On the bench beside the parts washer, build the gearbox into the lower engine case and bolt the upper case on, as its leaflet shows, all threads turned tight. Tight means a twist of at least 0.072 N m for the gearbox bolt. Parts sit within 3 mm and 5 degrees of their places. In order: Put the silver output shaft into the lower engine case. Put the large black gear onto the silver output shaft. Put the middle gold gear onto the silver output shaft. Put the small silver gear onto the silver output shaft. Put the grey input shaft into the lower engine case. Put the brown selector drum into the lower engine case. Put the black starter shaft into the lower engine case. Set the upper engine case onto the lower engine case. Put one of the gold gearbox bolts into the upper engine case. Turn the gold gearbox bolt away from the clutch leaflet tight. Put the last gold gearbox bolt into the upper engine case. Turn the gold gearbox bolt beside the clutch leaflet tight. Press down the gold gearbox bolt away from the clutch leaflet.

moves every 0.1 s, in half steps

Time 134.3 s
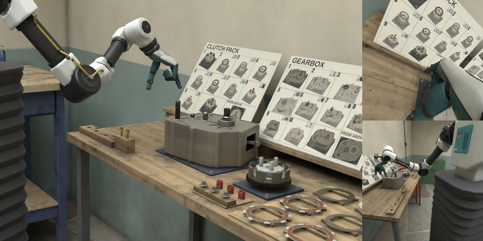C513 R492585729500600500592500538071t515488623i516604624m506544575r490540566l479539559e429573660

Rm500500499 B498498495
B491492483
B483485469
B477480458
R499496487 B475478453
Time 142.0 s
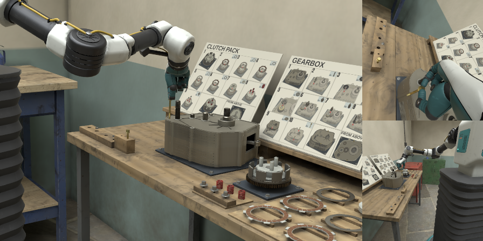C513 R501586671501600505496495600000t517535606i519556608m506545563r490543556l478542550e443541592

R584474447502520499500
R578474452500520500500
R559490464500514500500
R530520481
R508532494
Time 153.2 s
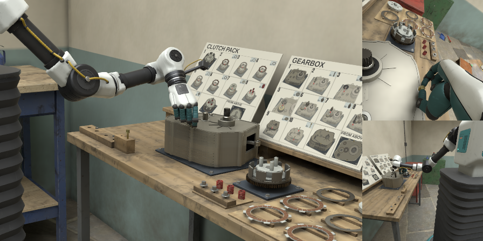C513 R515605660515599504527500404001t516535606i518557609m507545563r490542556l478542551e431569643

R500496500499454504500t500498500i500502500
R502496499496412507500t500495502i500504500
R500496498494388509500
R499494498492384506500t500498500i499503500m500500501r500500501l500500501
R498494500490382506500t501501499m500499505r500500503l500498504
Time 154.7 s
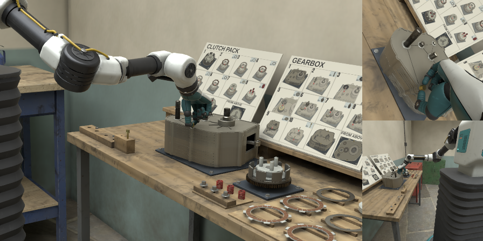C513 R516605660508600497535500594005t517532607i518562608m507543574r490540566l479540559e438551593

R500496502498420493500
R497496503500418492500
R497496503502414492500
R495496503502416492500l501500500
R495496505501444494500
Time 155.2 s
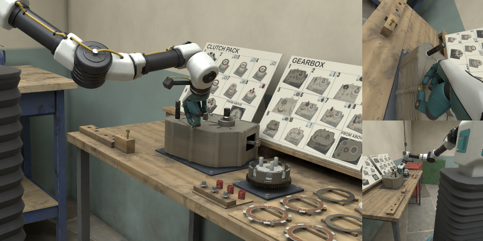C513 R516604661514599506466499594005t517532607i518562608m507543574r490540566l479539560e445551609

hold
R495496497498496500500
R495496497
hold
R498496500500488500500t500504500i500495500
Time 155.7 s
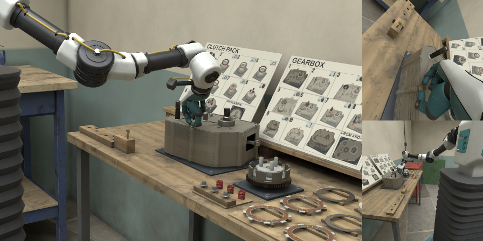C513 R516605661515599506461500592005t517533607i518562608m507543574r490540566l479539560e446551612

R498496500500466500500
R496496501500464500500t500504500i500495500
R493498502498484500500i500499500
R496498499498522501500t501500498i501497498
R497498497497562505500t501507495i502491494m500501498r500500498l500500498
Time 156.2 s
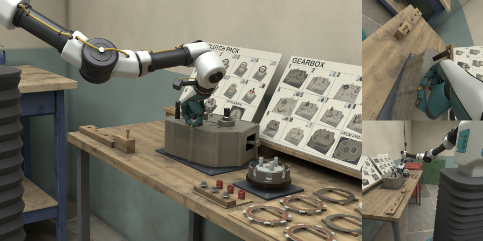C513 R516605661513599506455500590000t518535606i518559608m507543573r490540566l479539560e448549618

R497496495498586508500t502513492i503486491m500500497r500500497
R495496497498590508500t502514492i503484490m500500497r500500497l501500497
R495496497500584506500t502514492i504483490m500500497r500500497
R494496499502582507500m500500497r500500497l501501497
R494496499502582507500m500500497r500500497
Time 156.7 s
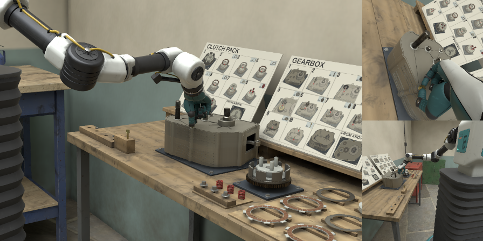C513 R516605661507600498527500596000t517536606i518558608m507543568r490540561l479540555e440550597

R494496499502582507500m500500497r500500497l500500498
R494496499505580505500m500500497r500501497l500500498
R494496499505580505500
R494496499505584505500m500501498r499501498l500501498
R494496500507588504500
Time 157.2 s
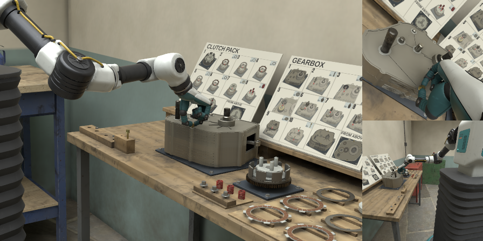C513 R516605660500600499584500555000t518536606i518558608m507544564r490541557l479540552e435555593

R494496500510600502500
R494496500510612502500m500501499r500501499l500501499
R494496500510620501500
R493496502511622499500
R495496503512624495500
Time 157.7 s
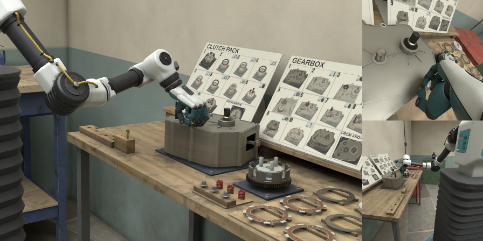C513 R515605660502600507596500471000t518536606i518558608m507545563r490542556l478541551e428571613

R495496503510624494500
R497496503506624491500
R497496503504618491500
R499494504502582492500
R500494502501536496500
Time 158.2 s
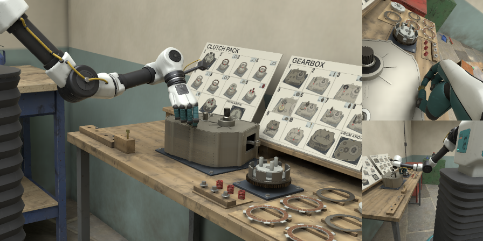C513 R515605660515599504528500404001t517536606i518557609m507545563r490542556l478541551e430570642

hold
hold
Rt502513493i503487491r500501500
R498496500500492498500t501505498i501495497
R500496498500454502500t500499500i500501500r500499500
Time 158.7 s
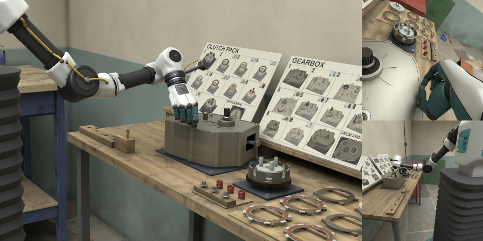C513 R515605660515599505531500405001t517536606i518558609m507545563r490543556l478541551e430570643

R500496498498414508500t500497500i500503500r500499500
R501496496494390509500t500496501i500504500
R501496496492382508500
R500494500490382506500t500498500
R500494502491382504500
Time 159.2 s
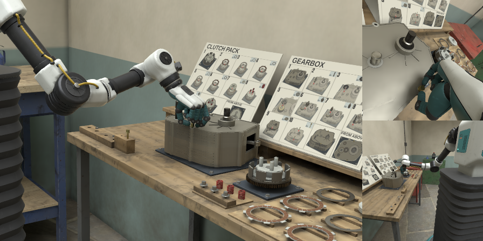C513 R515605660502600505596500471007t517531606i518562609m507545563r490542556l478541551e428572617

R499494504491382502500t500501500m500499504r500498502l501498502
R499496504490384499500t501501500m500498507r500499506l500498505
R499494504492392498500i500500499m500498508l500498505
R499496504493402496500m500500506r500500503
R499494504495410495500r500500502l501500502
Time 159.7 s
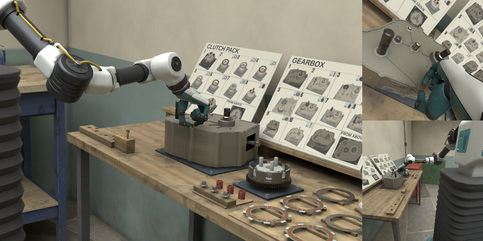C513 R515605660502600497580501560005t517532606i518562608m507543572r490540562l478539556e433558595

R499496504495414495500m499500502r500500502l501500502
R500494502497420495500r500500502
R499494504498422493500m500500501r500500502l500500502
R498496501500422494500r500500502
R498496501500422494500
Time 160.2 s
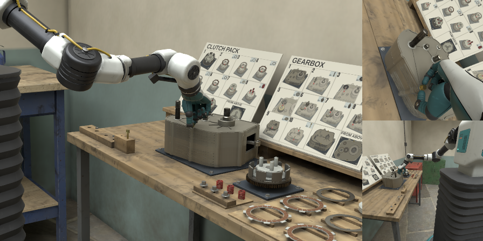C513 R516605660509600498522500597005t518532606i518562608m506543574r490540565l479539559e439550595

R498496501500420492500
R497496503500416492500
R497496503502414492500
R495494505501440494500
R495496503
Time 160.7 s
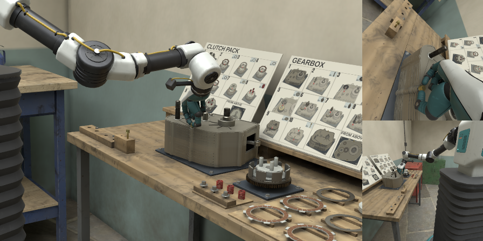C513 R516605661514599507464499593005t518532606i518562608m506543574r490540566l479539559e445551611

hold
hold
hold
hold
R498496500500476500500t500504500i500495500
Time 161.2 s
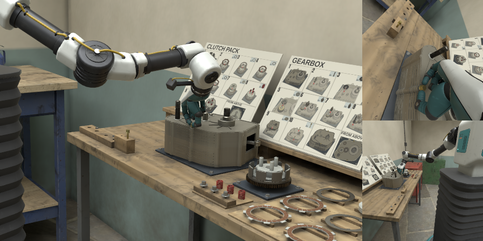C513 R516605661515599506461500592005t518532606i518562608m506543574r490540566l479539559e446551612

R498496501500458500500t500505500
Ri500499500
R496496501498502501500i500501499
R497496497497544503500t500503498i501494497m500500499r500500499l500500499
R497496497497574505500t501509494i502488494m500500497r500500497l501500498
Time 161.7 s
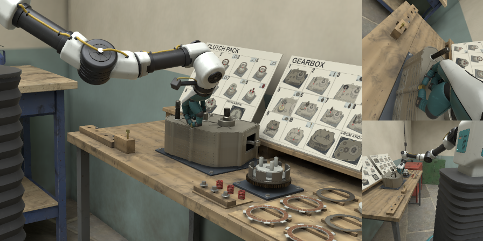C513 R516605661513599505462500593000t517536606i518558607m506543573r490540565l479539559e447550616

R495496497498588508500t502514491i503484491l501500497
R495496497500588508500m500500497r500500497
R494496499502586507500t502514491i503484491m500500497r500500497l501500497
R494496499502582507500m500500497r500500497
R494498500502580507500m500500497r500500497l500501498
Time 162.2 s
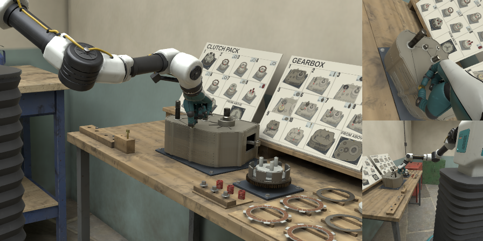C513 R516605660506600498534500594000t518537606i519558608m507544568r490540560l480539554e440550596

R494498500502580507500m500500497r500500497l500500498
R494498500505580505500
R494498500505582505500m500500497r499501498l500501498
R494498500505584503500
R494498500507592504500
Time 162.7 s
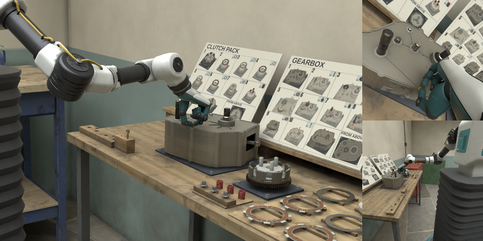C513 R516605660500600500587500548000t518537606i519557608m507544564r490541557l479540552e434557594

R494498500510606502500m500501499r500501499l500501499
R493498502510618502500
R495496503510622501500
R497496503511624497500m500501499r500502499l500501500
R497496503510624494500
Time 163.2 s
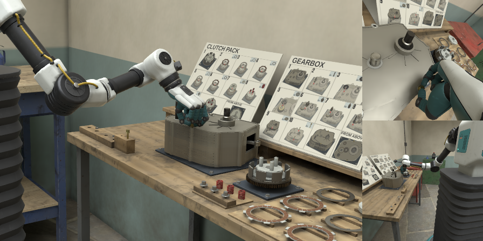C513 R515605660505599509587500450000t518536606i519556608m507545563r490543556l478542551e428572616

R497496505508624494500
R499496506506622491500
R499496506502602490500
R501496504500556494500
hold
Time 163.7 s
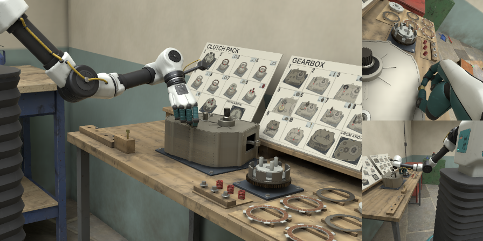C513 R514605660516599504527500404000t517536606i519556608m507545562r490543556l478542551e430570642

hold
R502496500t503513493i502488493
R500496500500492502500t501505498i501495498
R502496500499456506500t500499500i501501500
R502496499498414508500t499497500i500503500
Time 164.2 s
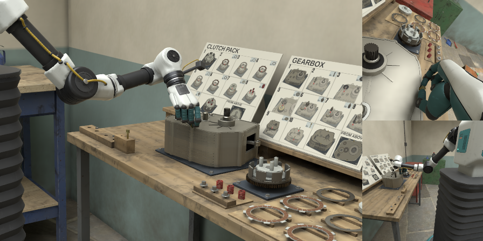C513 R515605660513599506545500411001t517535606i519557608m507545562r490543556l478542551e430571640

R501496496494390509500t500496501i500504499
R499496496492382508500i500503500
R499494498490382506500t500499500
R500494502491382504500
R499494504489382501500t500501499i499501500m500499504r500499502l500499501
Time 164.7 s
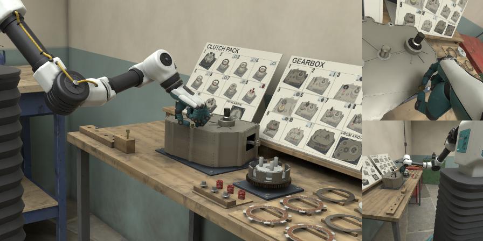C513 R515605660500600504600500491006t517532606i519561608m507545563r490543556l478542551e428570611

R499496504490384499500m500499506r500498506l501498505
R500496502490392498500m500500506r500499504l500499503
R501494502493400496500m500500506r500497504l501499505
R501494502495410495500m500499505r500498504l501499504
R500494502495416495500m500499504
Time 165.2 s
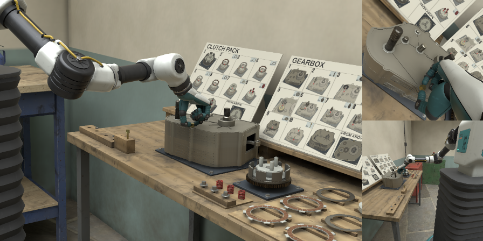C513 R515605660503600496570500571005t517533606i518562608m507544572r490540563l479539558e435555593

R500496502495420495500r500500502l500500502
R501494502498422493500r500500502l500500501
R500496502500424494500
R500496502500422494500r500501501
R497496503500420494500
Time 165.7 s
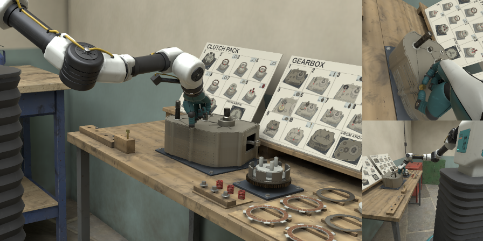C513 R516605660510599498516500599005t517533606i518562608m507543574r490540566l479539559e440550597

R497496503500416492500
R495496503501416490500
R495496503501440494500
hold
hold
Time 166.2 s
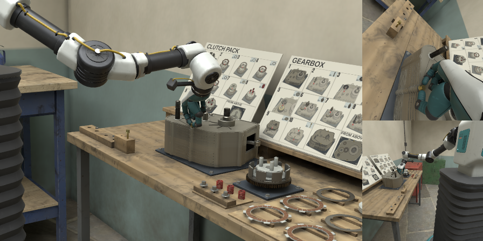C513 R516605661515599506462500592005t517533606i518562608m507543574r490540566l479539559e446551612

hold
R496496499500500500500
hold
R496496501
Rt500505500i500495500
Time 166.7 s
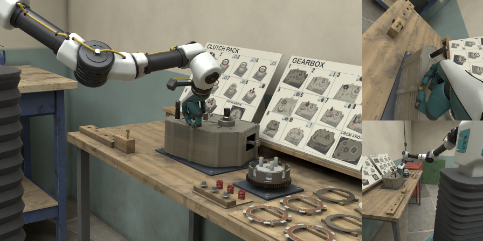C513 R516605661514599506462500592005t517533606i518562608m507543574r490540566l479539559e446551612

hold
R498494501500502500500i500495500
R498496501500508500500t501499500i501498499
R498496500498526501500t502506496i502492495m500500498r500500498l500500499
R497498497497556503500t502513492i503487492m500500497r500500497l500500497
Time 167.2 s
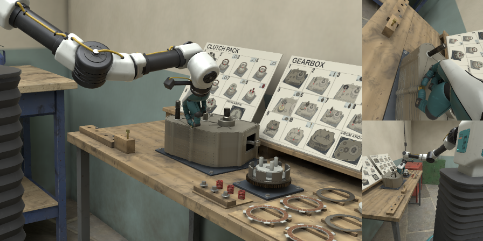C513 R516605661514599503473500596000t518536606i519557607m507543572r490540565l479539559e445551610

R497498497498578508500t502515491i503486491m500500497r500500497l501500497
R495496497500584508500t501515491i503485491m500500497r500500497
R494496499502582507500m500500497r500500497l501501498
R494496499502580507500m500500497r500500497l500500498
R494498500504580507500m500500497r500500497l500500498
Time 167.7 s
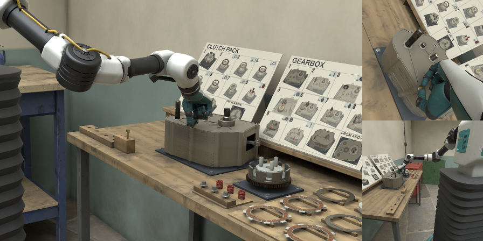C513 R516605660506600497543500590000t518536606i519557608m507544567r490540560l479540554e439551594

R494498500505578505500t502515491m500500497r500501497l500500498
R494498500505580505500
R493498502505586505500m500500497r499501498l500501498
R493498502507592506500
R495498503509600504500
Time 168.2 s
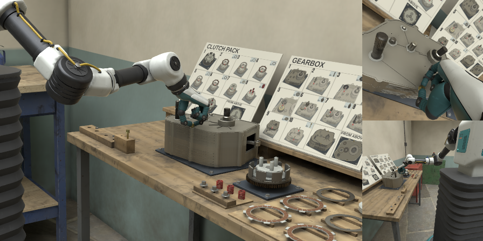C513 R515605660500600499589500545000t518537606i519557608m507544563r490541557l479541552e433559595

R495498503510608502500m500501499r500501499l500501499
R495498505510614501500
R497498505509616498500
R497498505509618496500
R499496506508616494500
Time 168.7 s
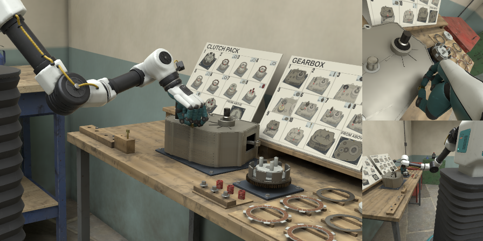C513 R515605660505599508582500443000t518536606i519557608m507545562r490542556l478542551e427573620

R500496506508616492500
R500496506506616491500
R501496504502588492500
R503496505499544496500
hold
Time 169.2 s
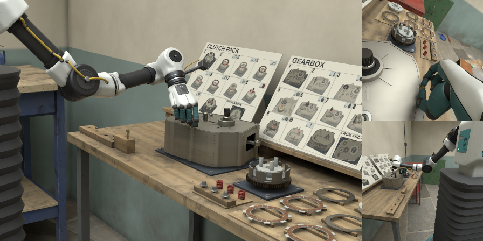C513 R515605660516599504527500404000t517536606i519557608m507545562r490542556l478542551e431569643

hold
Rt503515491r500501500
R500496502t501507496i501492496
R498496501502492500500t500499500i500500501r500499500
R500496500499454504500t500497500i500502500r500499500
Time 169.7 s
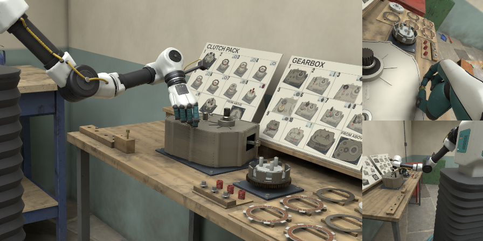C513 R515605661516599505531500405001t517535606i519557609m507545562r490542556l478542551e430570643

R500498498496412509500t500496501i500504500
R499496498493390511500
R497494497492384508500t500499500i500503500m500500501
R498494500490382506500i499502500m500499504r500499502l500499501
R500496500491382504500i499501500m500499505r500498503
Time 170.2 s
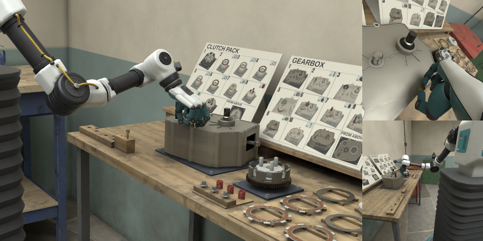C513 R515605660503600506592500462006t517532606i519562608m507544564r490541557l478541551e427573617

R501496502491384502500m500500506r500499506l501498505
R500496502490384499500m500500506r500500504l501499504
R499494504490392498500m500500505r500500503
R500494502493400496500t501500500m500500504r500500502l500500502
R500496502495410497500r500500502
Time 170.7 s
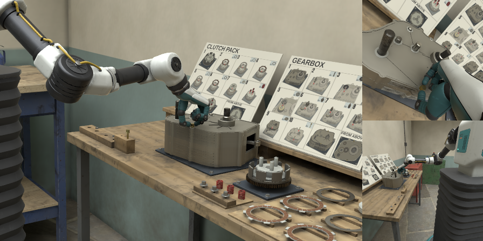C513 R515605660502600497580500560005t517532606i518562608m507544573r490540563l479540556e433558595

R500496502495416495500r500500502l500500502
R501496502495420495500r500500502l500500502
R501494502498420493500r500500502
R500496502498422493500l500500501
R498496501498420493500l501500501
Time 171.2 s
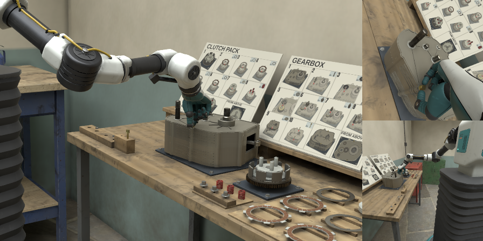C513 R516605660510599497522501597005t518532606i518562608m507544574r490540566l478539559e439551595

R497496503500418494500
R497496503502414492500
R495496503502416492500
R495496503501442494500
hold
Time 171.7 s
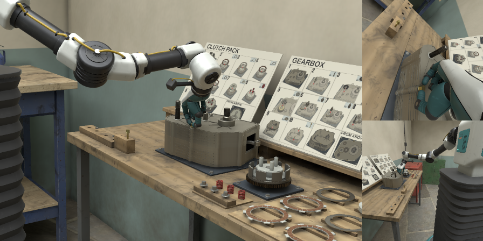C513 R516605661515599506462500592005t518532606i518562608m507544574r490540566l479539559e446551612

hold
hold
hold
hold
R496496501500504500500t500505500i501495500
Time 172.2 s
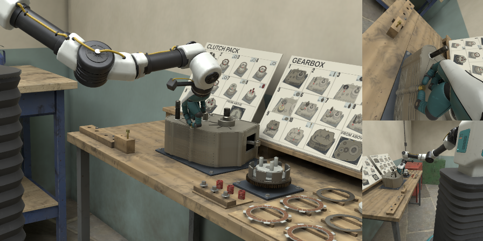C513 R516605661514599506462500593005t518533606i518562608m507544574r490540566l479539559e446551613

R496496501500508500500
R496496499500520500500i500495500
R496496499500534502500t500497500i500499500
R497496497499554506500t501504497i501494496m500500499r500500499l500500499
R497498497498570508500t501511493i502488492m500500497r500500497l500500497
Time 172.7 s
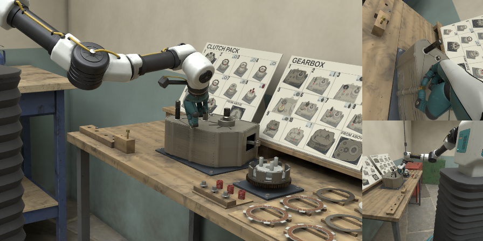C513 R516605661512599501491500600001t518535606i518558608m507544573r490540565l479539559e443551605

R497496497500580506500t502516491i503484489
R496496499502582507500m500500497r500500497l500500497
R496496499502580507500i504483489m500500497r500500497
R494496499502580507500m500500497r500500497l501501498
R494496499503580505500m500500497r500500497l501501498
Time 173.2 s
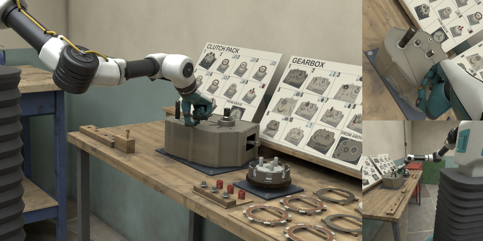C513 R516605660505600497557500582000t518536606i518558608m507544568r491540560l479540554e437552593

R494496500505582505500
R494496500505584505500t502515491m500500497r500501497l500500498
R494496500507594504500
R494496500510606502500m500500497l500501498
R496496501510616501500m500501498r499501499
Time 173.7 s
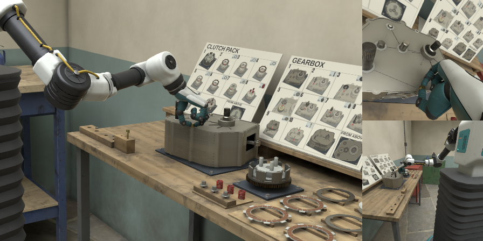C513 R515605660500600503599500514000t517536606i518558609m507544564r491541557l479541552e431564599

R495496503510622501500
R497496503511626497500
R497496503512628495500r500501499
R499496504510628492500
R499496504506628491500
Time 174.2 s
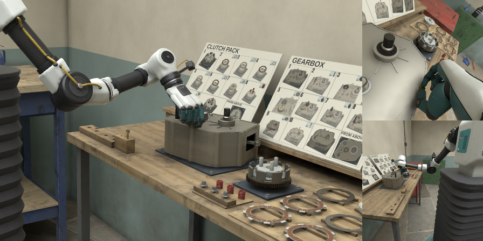C513 R515605660511599509558501418001t517535606i518557609m507545563r490542556l479542551e428573630

R501494504502600492500
R501494504499554496500
hold
hold
hold
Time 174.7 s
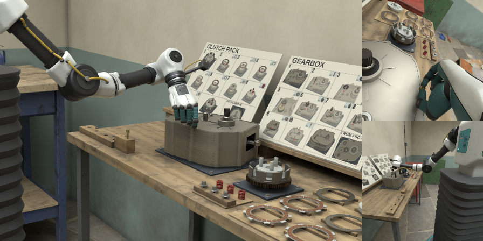C513 R515605660516599504526500404000t516535606i518556608m507545563r490542556l479542551e431569644

R500496502t502508496i502492495
R498496501500492500500t499500500i500499500
R498496500499454504500t500498500i500502500
R500496498498412510500t500495502i499504500
R499496498493388511500t500496501
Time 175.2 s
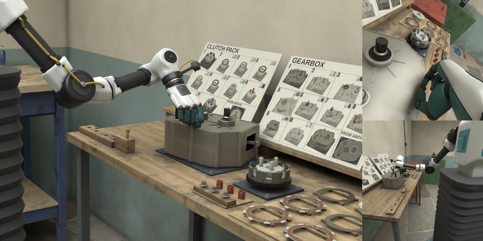C513 R515605660510599508561500421005t517532607i518559608m507545563r490542556l479542551e429573635

R499494498492384508500t500499499
R498496500490382506500i500502500m500499505r500500503l500500503
R500496502491382504500t501501500m500498507r500499504l500499503
R500496502489384501500m500499507r500498507l501498506
R500494502490386499500t501500500m499500506l500498504
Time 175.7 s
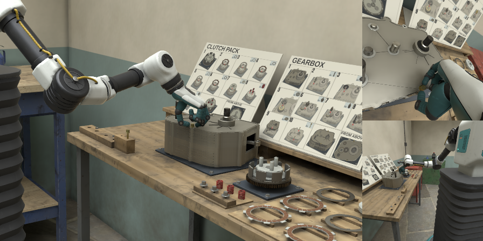C513 R515605660500600502599500511006t517532607i518562608m507543571r490540562l479540556e429568605

R500494502490392498500r500499504l500500503
R500496502493400496500l500500502
R501496504493408496500r500500502
R501496502495416495500m500500501
R501494502497420495500l500500501
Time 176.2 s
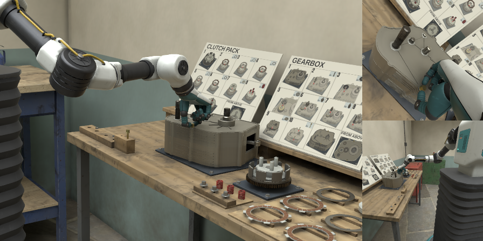C513 R515605660505600496559500580006t518532606i518562608m506543574r490540566l479539559e436554593

R500496500498422493500
R498496501498420493500
R498496501498420493500
R497496503500418494500
R497496503500414492500
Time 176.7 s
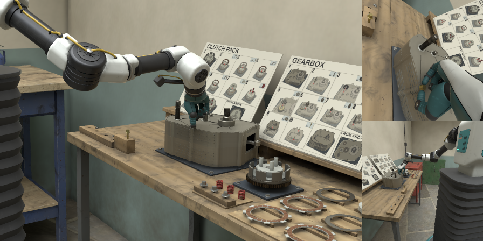C513 R516605661512599501494500600006t518532606i518562608m506543574r490540566l478539559e442551600

R497496503502416492500
R495494503501444494500
R496496501500476498500
hold
hold
